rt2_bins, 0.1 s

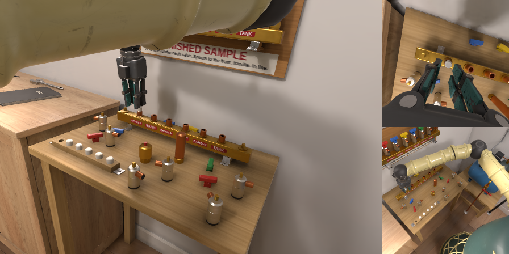R 711 278 875, 12 3 -99, 28 -96 1, 28. Camera 283 -379 1131, 68 61 -40, 70 -71 9

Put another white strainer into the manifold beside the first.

0 109 127 128 128 128 128 191
